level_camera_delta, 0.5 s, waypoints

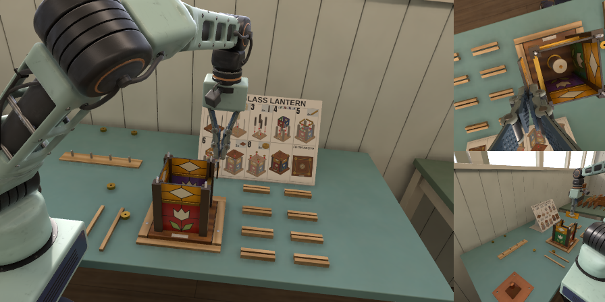R 15 399 668, -1 100 1, -100 -1 7, 3. Base. Camera 657, 4 51 86, 100 -8 0

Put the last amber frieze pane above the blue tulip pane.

R475520510500500500497 B500500500
